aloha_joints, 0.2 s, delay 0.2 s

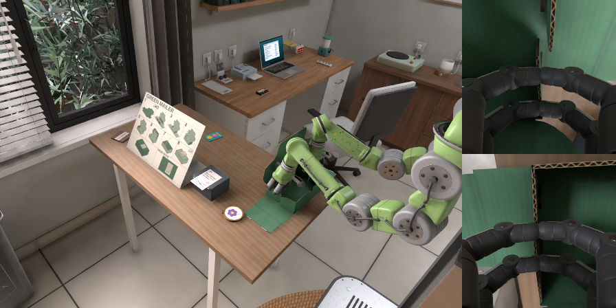R joints -11 5 35 70 122 147 45, 506 -112 57, -5 0 -100, 6 100 0, 0, tips 18 -6 127, 18 5 128, -18 5 129, -18 -5 128. L joints -12 -4 48 64 139 117 61, 552 106 60, 21 -1 -98, 3 100 -1, 0, tips 19 6 129, 18 -4 129, -18 -4 129, -18 6 129. Torso joints 701. Base. Camera 107 974 953, 50 -62 -60, -74 -67 7
[-0.207, -0.077, 0.832, 1.113, 2.426, 2.041, 1.060, 0.00, 0.019, 0.006, 0.129, 0.018, -0.004, 0.129, -0.018, -0.004, 0.129, -0.018, 0.006, 0.129, -0.191, 0.084, 0.605, 1.215, 2.123, 2.563, 0.793, 0.00, 0.018, -0.006, 0.127, 0.018, 0.005, 0.128, -0.018, 0.005, 0.129, -0.018, -0.005, 0.128, 0.701, 0.000, 0.000, 0.000]

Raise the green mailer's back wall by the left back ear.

[-0.204, -0.055, 0.809, 1.085, 2.437, 2.030, 1.065, 0.00, 0.019, -0.009, 0.118, 0.018, 0.020, 0.110, -0.018, 0.020, 0.110, -0.018, -0.020, 0.110, -0.192, 0.090, 0.565, 1.230, 2.158, 2.515, 0.831, 0.00, 0.019, 0.009, 0.119, 0.018, -0.019, 0.111, -0.018, -0.019, 0.111, -0.018, 0.019, 0.111, 0.699, 0.000, 0.000, 0.000]
